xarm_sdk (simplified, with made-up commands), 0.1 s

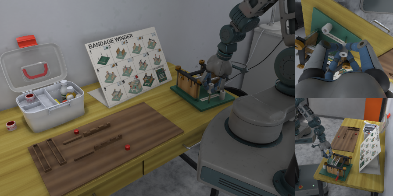R 280 -325 103, 21 -12 -97, 67 74 5, 19, tips 0 -18 156, 20 0 157, 0 20 156, -20 0 157. Base. Camera 32 637 624, 44 -73 -52, -86 -52 0
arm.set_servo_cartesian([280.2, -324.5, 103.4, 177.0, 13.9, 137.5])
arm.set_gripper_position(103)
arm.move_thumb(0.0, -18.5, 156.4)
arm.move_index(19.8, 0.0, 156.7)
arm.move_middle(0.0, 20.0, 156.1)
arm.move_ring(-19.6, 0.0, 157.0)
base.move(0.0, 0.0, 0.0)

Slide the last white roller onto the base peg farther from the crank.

arm.set_servo_cartesian([279.3, -325.0, 101.3, 176.4, 13.5, 137.3])
arm.set_gripper_position(23)
arm.move_thumb(0.0, -14.5, 154.6)
arm.move_index(8.8, -1.0, 151.7)
arm.move_middle(1.0, 10.0, 151.4)
arm.move_ring(-9.4, -1.0, 152.7)
base.move(0.1, 0.0, 0.0)
